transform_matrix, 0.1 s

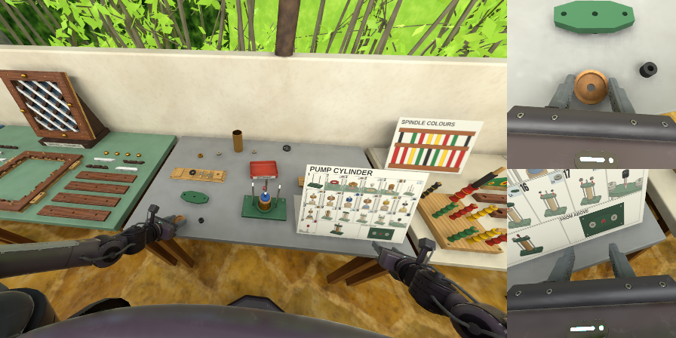R 368 -422 98, 68 -18 -71, -25 -97 0, 50. L 428 368 18, 68 -18 -71, -25 -97 0, 48. Base. Camera 132 8 710, 67 7 -74, 10 -99 0
right matrix: 0.683 -0.254 0.685 0.368 -0.181 -0.967 -0.177 -0.422 0.707 -0.003 -0.707 0.098; gripper: 0.050
left matrix: 0.685 -0.250 0.684 0.428 -0.176 -0.968 -0.178 0.368 0.707 0.001 -0.707 0.018; gripper: 0.048
base: 0.000 0.000 0.000

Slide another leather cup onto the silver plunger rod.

right matrix: 0.684 -0.254 0.684 0.368 -0.181 -0.967 -0.178 -0.422 0.707 -0.003 -0.708 0.098
left matrix: 0.684 -0.250 0.685 0.428 -0.176 -0.968 -0.178 0.367 0.708 0.001 -0.706 0.026; gripper: 0.040
